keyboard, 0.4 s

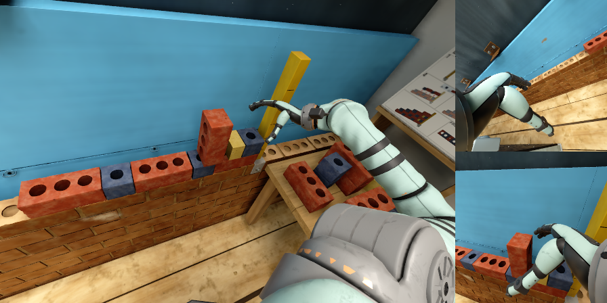R 157 343 428, -70 70 -16, -31 -10 95, 81, tips 12 -20 98, 18 99 98, 4 100 99. L -447 123 -299, 0 100 0, 74 0 -67, 81, tips 13 10 103, 18 -89 104, 3 -90 105. Base. Head -49 38. Camera 1242, 15 73 66, 98 -20 0

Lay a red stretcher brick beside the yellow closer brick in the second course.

R> a21 f7 w33 i1 l2
